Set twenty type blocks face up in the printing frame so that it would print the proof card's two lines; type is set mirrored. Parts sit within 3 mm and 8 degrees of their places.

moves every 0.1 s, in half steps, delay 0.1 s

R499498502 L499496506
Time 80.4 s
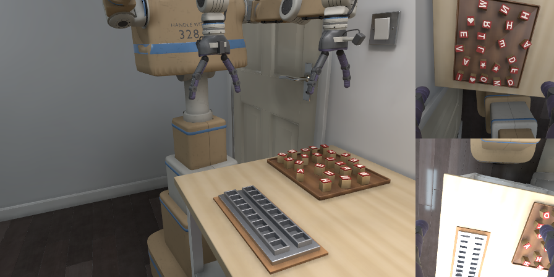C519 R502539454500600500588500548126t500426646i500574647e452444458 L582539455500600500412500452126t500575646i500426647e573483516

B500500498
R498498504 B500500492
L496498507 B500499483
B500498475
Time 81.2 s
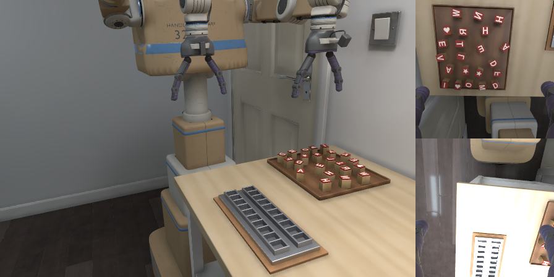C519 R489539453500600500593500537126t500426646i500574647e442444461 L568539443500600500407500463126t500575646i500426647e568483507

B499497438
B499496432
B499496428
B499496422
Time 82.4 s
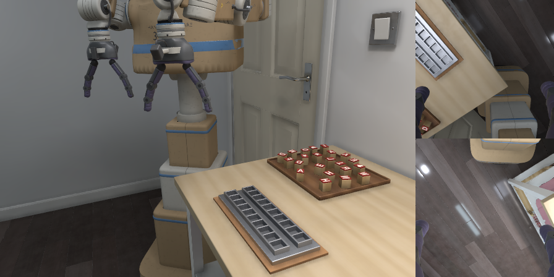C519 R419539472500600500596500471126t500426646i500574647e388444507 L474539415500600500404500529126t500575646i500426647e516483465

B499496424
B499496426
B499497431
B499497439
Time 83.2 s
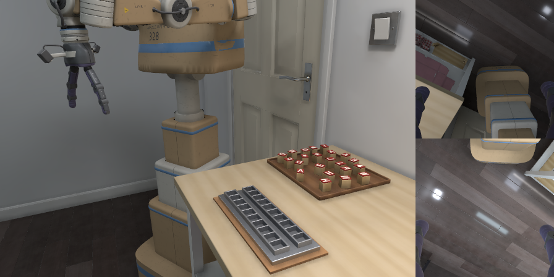C519 R390539502500600500578500438126t500426646i500574647e374444548 L420539429500600500422500563126t500575646i500426647e475483460

B499499475
B500499483
B500499492
B501502492
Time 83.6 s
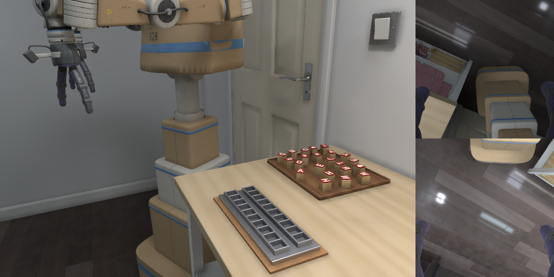C519 R386539508500600500574500433126t500426646i500574647e373444556 L412539433500600500426500568126t500575646i500426647e467483461

B503506482
B506511465
B509515450
B511518438
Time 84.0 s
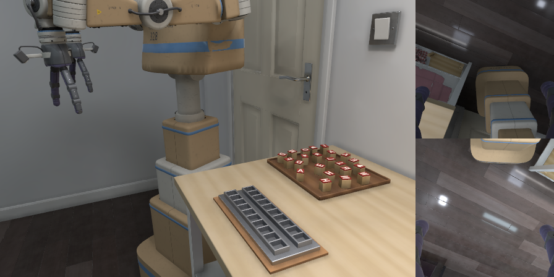C519 R384539512500600500569500428126t500426646i500574647e374444559 L404539435500600500431500573126t500575646i500426647e463483459

B512520431
B512521430
B512520432
B510518439
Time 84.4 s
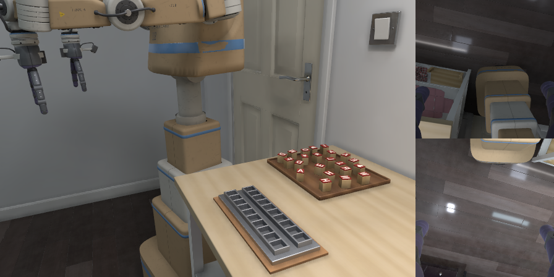C519 R379539521500600500553500415126t500426646i500574647e379444570 L384539441500600500447500585126t500575646i500426647e447483454

B509515449
B506510464
B503505481
hold
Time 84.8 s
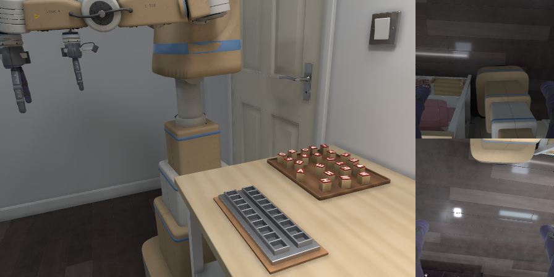C519 R377539528500600500542500409126t500426646i500574647e383444577 L371539448500600500459500591126t500575646i500426647e433483452

hold
hold
hold
hold
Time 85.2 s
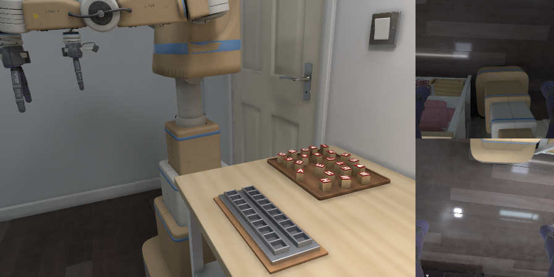C519 R377539528500600500541500409126t500426646i500574647e384444578 L371539449500600500459500591126t500575646i500426647e433483452

hold
L505496503
L504494505502502501500
L504494505504504502500
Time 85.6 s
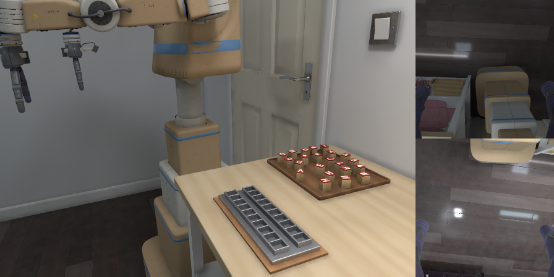C519 R377539528500600500541500409126t500426646i500574647e384444578 L370539449500600500459500591126t500575646i500426647e433483452

L502494505505506503500
L499492506505506503500
L496490507507508504500
L496490507508510506500
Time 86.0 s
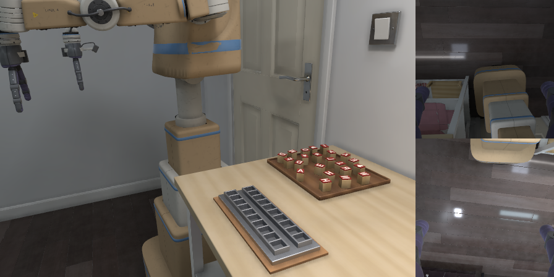C519 R377539528500600500541500409126t500426646i500574647e384444578 L369538450499600504463496593126t500575646i500426647e433482452

L496490507508510506500
L494488508508512506500e500500500
L491486509510514507500e499504502
L488484510511516510500
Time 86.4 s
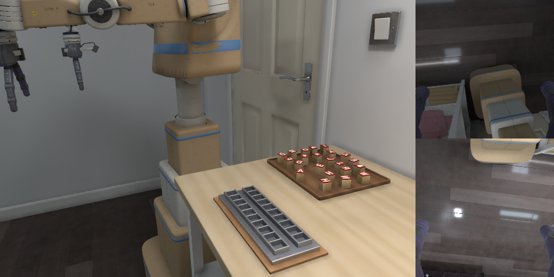C519 R377539528500600500541500409126t500426646i500574647e384444578 L366536451495599510471489595126t500575646i500426647e433482452

L487482509512516513500
L486480506511516514500
L482480504511516514500e504494497
L482480504512518517500e502500496
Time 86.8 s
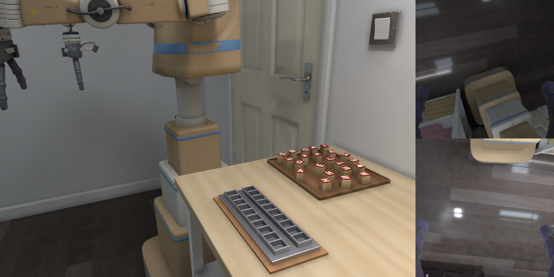C519 R377539528500600500541500409126t500426646i500574647e384444578 L362533452489597519484479596126t500575646i500426647e433481451

L480478503511520519500e504498497
L479476501510520521500e502494496
L479472498508520524500e502492492
L478472495507520526500e502492492
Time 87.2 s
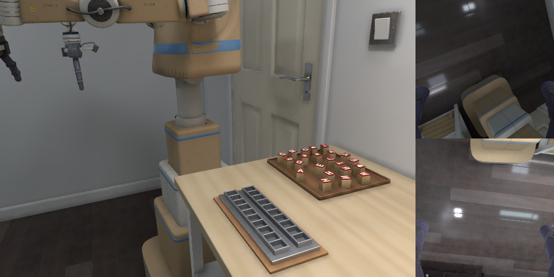C519 R377539528500600500541500409126t500426646i500574647e384444578 L357529453481594528499471596126t500575646i500426647e433480450

L475472492504520527500e502490496
L476472490502520528500e501492498
L478472486498520530500e504496493
L478472482497520532500e503494490
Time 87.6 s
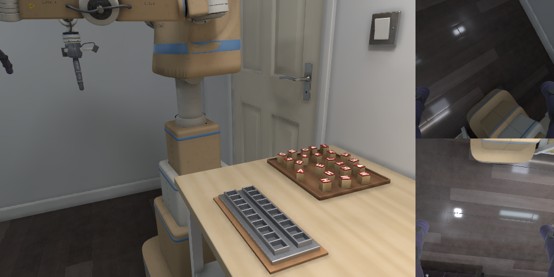C519 R377539528500600500541500409126t500426646i500574647e384444578 L349523450467587536521469593126t500575646i500426647e433478449

Re500506496 L480472478494520533500e503488495
Re499504497 L480472477493520532500e502488496
Re499506497 L484474474488518532500e503490495
Re499508497 L488478471485518530500e503490495
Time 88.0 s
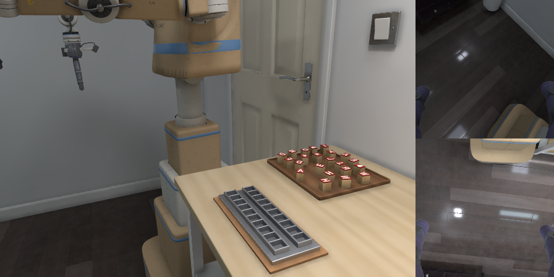C519 R377539528500600500541500409126t500426646i500574647e384444578 L342518445453579539540480589126t500575646i500426647e434476448

Re499506497 L489480468482518531500e503490495
Re500504496 L493482465478518529500e503488495
L500488464475516528500e503488495
Re505500496 L505494464474516525500e503490495
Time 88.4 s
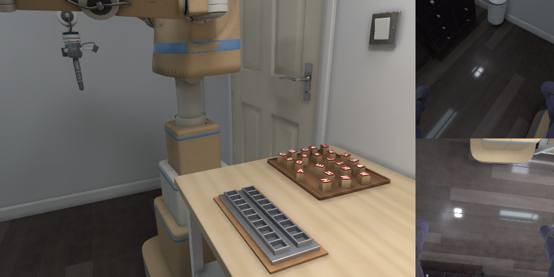C519 R377539528500600500541500409126t500426646i500574647e383444578 L338514437442573536553501585126t500575646i500426647e435474446

L510498467471516521500e501492494
L515500465469516518500e503488490
L520512470469518513500e506494488
L525518472468518511500e505496489
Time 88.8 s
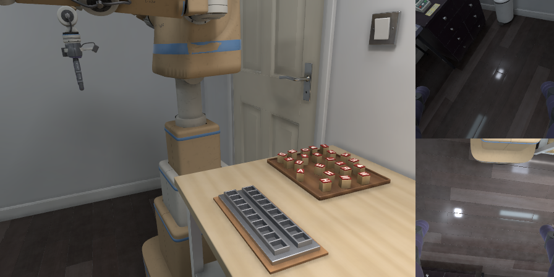C519 R377539528500600500542500409126t500426646i500574647e384444578 L339515429434570529561526575126t500575646i500426647e435472445

L531530478468516506500e504496488
L540546487471516499500e506500488
L548558498479512492500e505506485
L553560502493496483500e505508485
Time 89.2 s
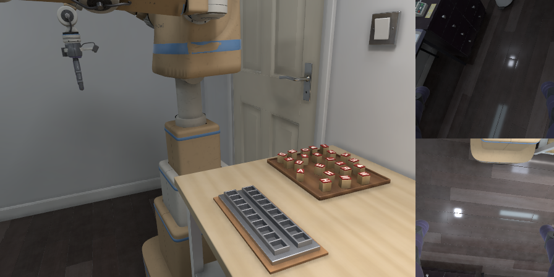C519 R377539528500600500541500409126t500426646i500574647e384444578 L344523424435573522568542561126t500575646i500426647e436471443

L555536490515458474500e505498491
L556498461540410469500
L554470442555380472500
L551458436557372480500
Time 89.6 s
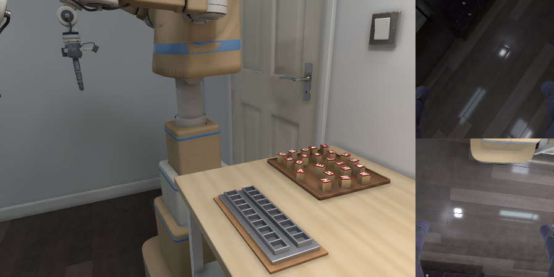C519 R377539528500600500541500409126t500426646i500574647e384444578 L354529417443581511541518589126t500575646i500426647e436471443

L551456439557372489500
L555460445557374493500
L560466452558374496500
L566474462560372497500
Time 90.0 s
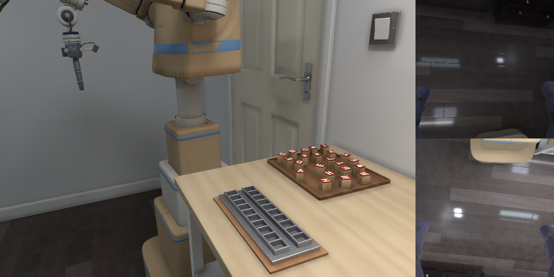C519 R377539528500600500541500409126t500426646i500574647e384444578 L364521404447585495454476586126t500575646i500426647e436463447

L575484475569368501500e505464507
L576500487576374509500e508468506
L568520499578392519500e508480497
L551536501566424534500
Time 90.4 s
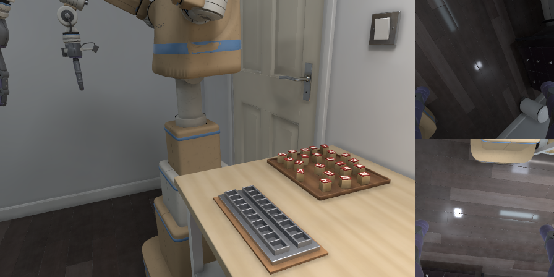C519 R377539528500600500542500409126t500426646i500574647e384444578 L378519398450587493413450498126t500575646i500426647e437456450

L540542487548446547500
L548540459524456555500
L576538431503452551500
L612538416486444540500
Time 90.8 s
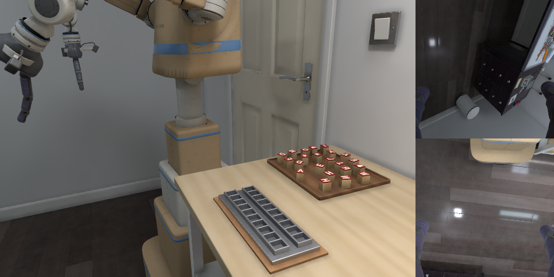C519 R377539528500600500541500409126t500426646i500574647e384444578 L387528393426566492445433450126t500575646i500426647e437458447

L653538412477434527500e509528464
L687536420474428511500e511524465
L720532437473426495500e513526462
L742536457486436470500e524510458
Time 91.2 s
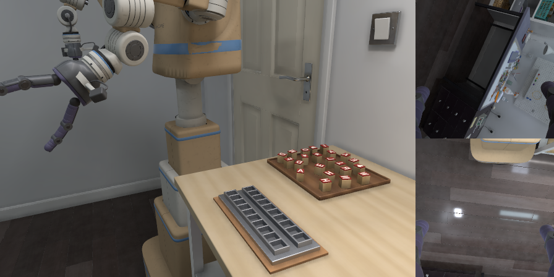C519 R377539528500600500541500409126t500426646i500574647e384444578 L420535374431549447483418445126t500575646i500426647e440463438

L695534474512460459500e531480462
L616522483534484464500e524464479
L569510488541494467500e516462495
L556498492540496469500e513462500
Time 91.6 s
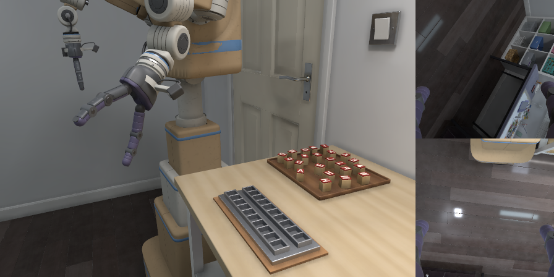C519 R377539528500600500541500409126t500426646i500574647e384444578 L454543367457566438480426436126t500575646i500426647e446461429

L564486494540494466500e517464497
L573476497538492465500e518466496
L585468501534488464500e518468496
L590458503532486464500e522470493
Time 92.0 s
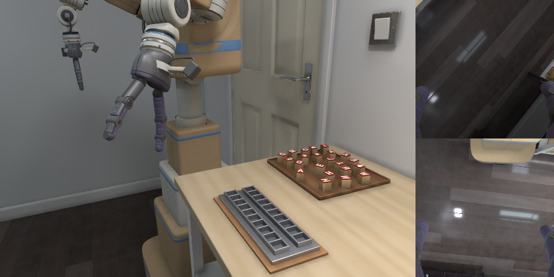C519 R377539528500600500541500409126t500426646i500574647e384444578 L469541366481590461468457416126t500575646i500426647e451453428

L598446505530484464500e524472492
L606434507527486460500e530470490
L614424506526492462500e537468485
L627410502527506464500e557466473
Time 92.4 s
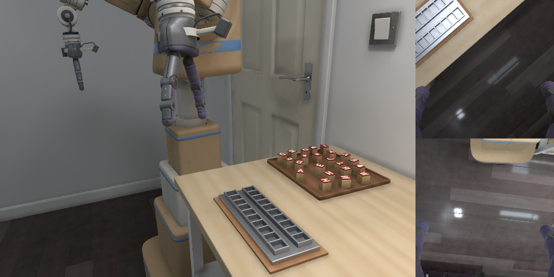C519 R377539528500600500541500409126t500426646i500574647e384444578 L491530367509598480470484406126t500575646i500426647e456446426

L632416497527528473500e574468464
L618438493526544484500e582476463
L594464492521552495500e577486467
L576484492515554501500e569494470
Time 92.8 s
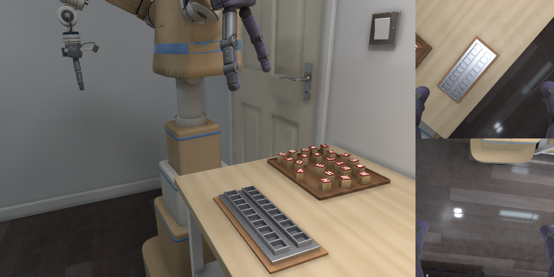C519 R377539528500600500541500409126t500426646i500574647e384444578 L517516366522597494449507414126t500575646i500426647e471439419

L564494494512554504500e563498474
L558500496511554505500e562502475
L555506499508552506500e557506480
L549510500507550508500e554510482
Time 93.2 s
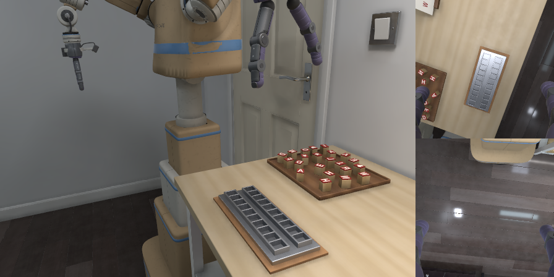C519 R377539528500600500541500409126t500426646i500574647e384444578 L530515364517598496420511441126t500575646i500426647e485438414

L546512503507548508500e553512484
L543514504506546505500e549512487
L538516506504542505500e542514488
L535518506504540505500e539516489
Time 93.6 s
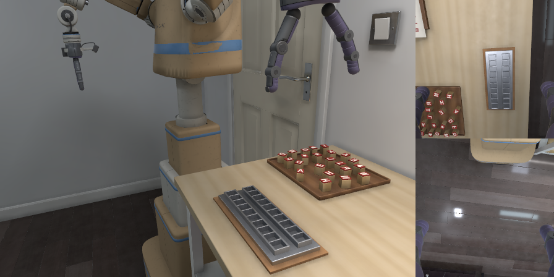C519 R377539528500600500541500409126t500426646i500574647e384444578 L539519364511599496404509473126t500575646i500426647e497440411

L532516507504538505500e539516490
L529518508504536505500e538516492
L524516510504534506500e532514494
L522516509502530505500e530514493
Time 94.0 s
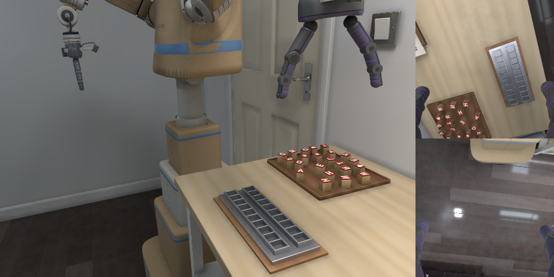C519 R377539528500600500541500409126t500426646i500574647e384444578 L545523365506600498400506500126t500575646i500426647e505443409

L520516510503528504500e525514495
L517514511503524504500
L515512510503522504500
L513510509501520503500
